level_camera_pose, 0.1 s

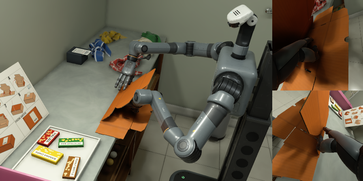R 48 878 1572, 1 99 15, -39 14 -91, 52, tips 35 82 90, 34 149 88, 6 153 101, -22 144 97. L 75 935 1304, -1 100 0, 45 0 -89, 51, tips 35 -82 92, 33 -143 96, 6 -155 99, -22 -145 96. Base. Camera 1723, 5 51 86, 99 -11 0
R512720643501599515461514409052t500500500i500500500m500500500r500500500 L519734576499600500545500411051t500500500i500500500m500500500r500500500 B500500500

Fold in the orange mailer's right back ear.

R512720643501599516461515409053t501498505i500499501 L520736575502600495544494410035t500500499m500513514
